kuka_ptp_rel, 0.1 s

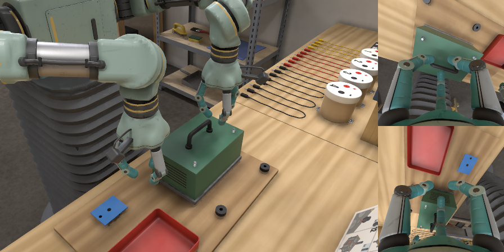R joints 111 31 -110 92 -102 97 41, 531 -165 188, 0 0 -100, -97 23 0, 35, tips 0 -26 146, 22 13 146, -22 13 146. L joints 102 20 -94 85 -116 112 -10, 538 78 205, 1 1 -100, 78 -63 0, 32, tips 0 24 147, 21 -12 147, -21 -12 147. Torso joints 333. Base. Camera 869 -458 632, -50 63 -60, 77 63 2

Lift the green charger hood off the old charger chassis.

R: PTP_REL {A1 -0.56, A2 0.10, A3 0.86, A4 0.10, A5 -0.84, A6 0.63, A7 12.17}
R: GRIP(36.1)
L: PTP_REL {A1 -0.16, A2 -0.42, A3 -0.05, A4 1.52, A5 0.18, A6 -0.68, A7 -1.83}
L: GRIP(32.8)
